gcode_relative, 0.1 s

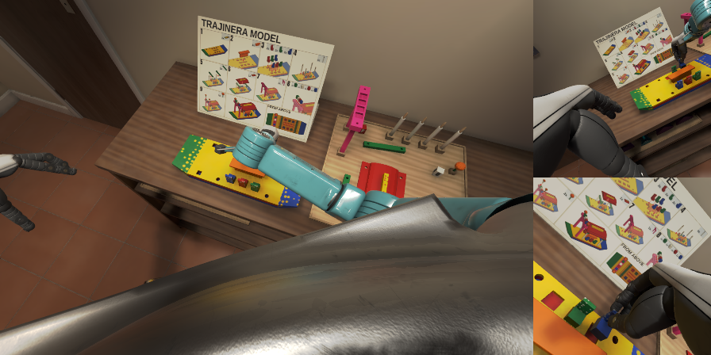R 455 -132 89, 4 -3 -100, 79 -61 5, 1, tips 15 39 124, 21 56 125, 4 55 126. L 375 327 263, -16 -25 -96, -84 54 0, 96, tips 15 12 123, 21 -106 124, 4 -106 125. Base. Head -17 63. Camera 87 -19 680, 43 -13 -89, -30 -96 0

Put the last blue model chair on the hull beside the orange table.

T1 G91 G1 X0.0 Y0.0 Z0.0 A0.0 B0.0 C0.0 S0.0
